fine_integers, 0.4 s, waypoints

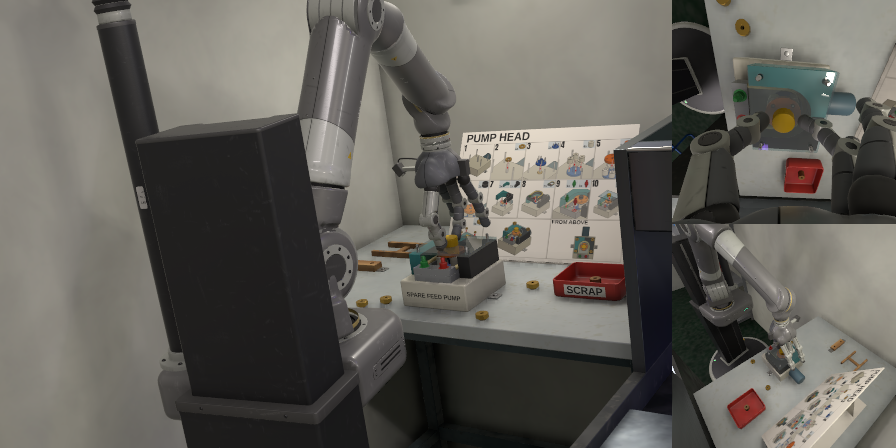R 572 -17 128, 0 0 -100, 99 -16 0, 38, tips 0 -32 176, 30 101 173, 0 29 178, -30 102 173. Camera -987 -661 597, 84 48 -24, 46 -87 -16
57163,-1749,12772,23868,20408,-28,3831,0,-3218,17569,3034,10146,17303,0,2943,17798,-3034,10195,17291

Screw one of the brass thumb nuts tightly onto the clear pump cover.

57104,-1671,13354,23871,20409,-32,4209,0,-3422,17561,3034,12403,15808,0,3110,17796,-3034,12344,15829
